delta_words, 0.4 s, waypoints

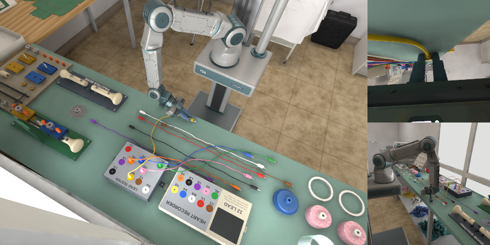R 72 943 589, 76 54 -36, 42 0 91, 12. Base. Camera 958, 4 86 51, 100 -5 0

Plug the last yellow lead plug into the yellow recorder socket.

R left 2 up 50 near 12 tipaway 1 ccw 1 tipleft 2 close 12 B500500500
